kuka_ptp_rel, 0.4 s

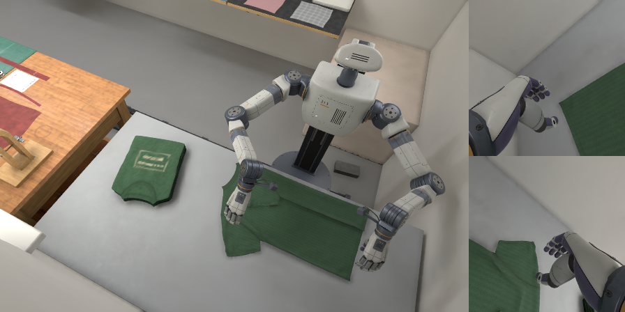R joints 81 28 -67 72 53 -75 38, 734 -171 170, 2 0 -100, 100 3 2, 51, tips 15 14 125, 21 80 126, 4 80 125, -13 79 122, -28 81 109. L joints 67 50 -51 89 54 -78 32, 665 321 161, 3 0 -100, -100 -3 -3, 50, tips 15 -14 124, 21 -79 125, 4 -80 125, -13 -80 122, -28 -82 109. Torso joints 624. Base. Camera 1159 -29 1299, -50 -22 -84, -45 89 4

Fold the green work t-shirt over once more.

R: PTP_REL {A1 0.69, A2 -10.04, A3 0.03, A4 -20.12, A5 0.49, A6 6.55, A7 -8.36}
R: GRIP(50.8)
L: PTP_REL {A1 0.42, A2 -5.60, A3 -1.22, A4 -10.51, A5 -1.16, A6 3.55, A7 -4.29}
